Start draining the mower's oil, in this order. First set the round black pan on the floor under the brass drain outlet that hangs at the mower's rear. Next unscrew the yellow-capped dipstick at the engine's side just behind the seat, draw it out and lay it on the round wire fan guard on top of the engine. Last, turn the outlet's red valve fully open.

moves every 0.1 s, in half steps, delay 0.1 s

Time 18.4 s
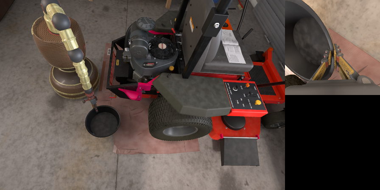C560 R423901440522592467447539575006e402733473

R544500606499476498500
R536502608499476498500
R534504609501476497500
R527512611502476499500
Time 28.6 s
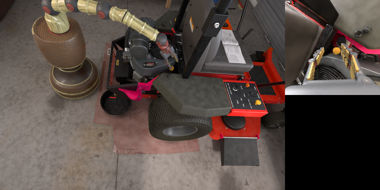C560 R587745477554584502431546444065e451666508

R493494504
hold
hold
hold
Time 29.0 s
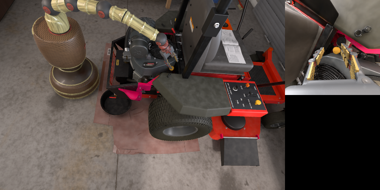C560 R587745477554584502431546444065e451665508

R497506503502500499488
R496516506503502501500
R494534508504504501500
R497542509504504501500
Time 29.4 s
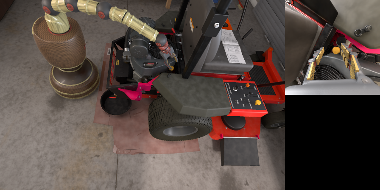C560 R587748477554584503430546446065e452668508

R497544509505504503500
R499540509507506502500
R503532508506510500500
R506526504506510500500
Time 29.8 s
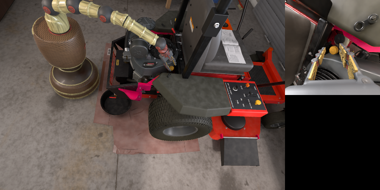C560 R587758479553585505427548451053e453675508

R506520506506510500500
R506520504506510500500
R504512505506508498500
R499506503504506499500
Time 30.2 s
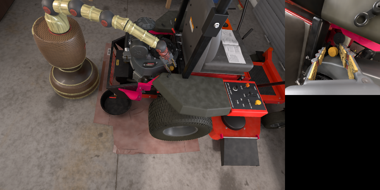C560 R590763479552585505424550459053e455684508

R496498501
hold
hold
hold
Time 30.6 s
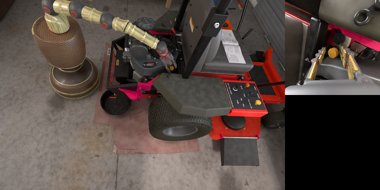C560 R590764479553585505423550461053e455685508

hold
hold
R491494505
hold
R491492505
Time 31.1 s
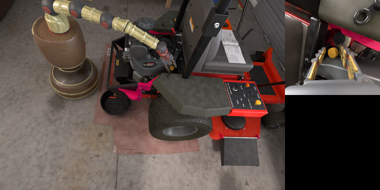C560 R590764479553585505423550461053e455684508

hold
hold
R492494503
R492496503500500500475
hold
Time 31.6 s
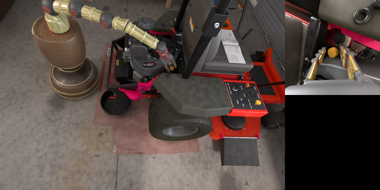C560 R590764479553585505423550461053e455683508

hold
R495494504
R495494504
hold
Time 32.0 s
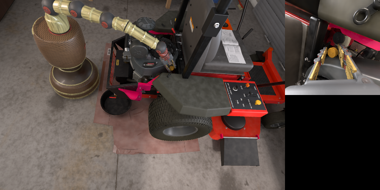C560 R590764479553585505423550460041e455684508

hold
R495494504500502500500
R495494504497498499500
R497492505485478499500
R500492506472456497500
